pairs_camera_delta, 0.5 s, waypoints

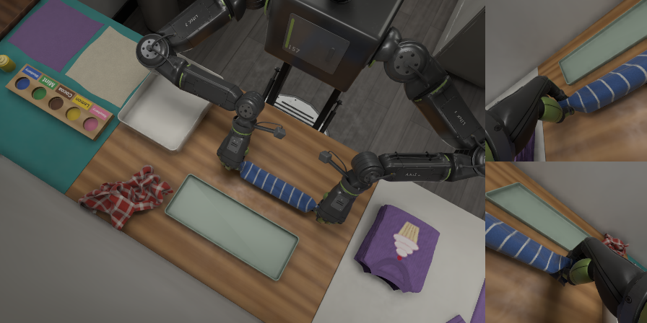R -14 9 986, 3 32 95, -51 82 -26, 0, tips 17 38 124, 21 52 126, 3 47 125, -12 47 122, -27 49 109. L 229 145 951, -9 26 96, 50 -83 27, 0, tips 16 -36 125, 22 -50 126, 6 -50 126, -12 -47 122, -27 -49 109. Base. Camera 1820, 3 -29 -96

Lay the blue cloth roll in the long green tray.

R: position x=-129 y=+89 z=-37 rotation rx=+0.0 ry=+0.0 rz=+0.1 grip=+1 thumb thumb_x=+5 thumb_y=+42 thumb_z=-25 index index_x=-3 index_y=-27 index_z=-14 middle middle_x=+2 middle_y=-12 middle_z=-7 ring ring_x=+0 ring_y=+0 ring_z=+0 little little_x=+0 little_y=+0 little_z=+0 | L: position x=-128 y=+90 z=-37 thumb thumb_x=+5 thumb_y=-47 thumb_z=-27 index index_x=-4 index_y=+26 index_z=-14 middle middle_x=-1 middle_y=+13 middle_z=-8 ring ring_x=+0 ring_y=+0 ring_z=+0 little little_x=+0 little_y=+0 little_z=+0 | base forward=+0 left=+0 turn_left=+0.0
